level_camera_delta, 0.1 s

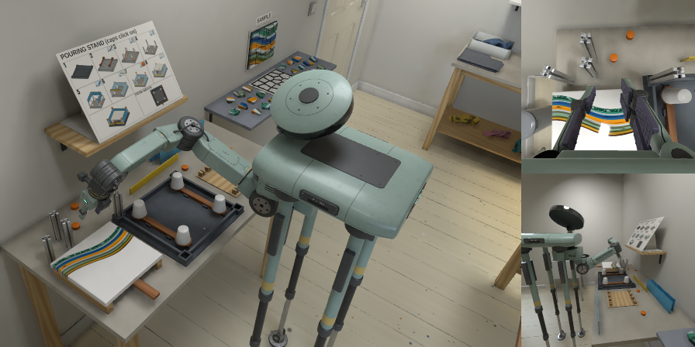R -441 1080 1083, -38 89 27, 58 0 81, 42. Base. Camera 2085, 7 62 78, 99 -11 0

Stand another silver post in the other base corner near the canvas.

R497500500500500499500 B500500500
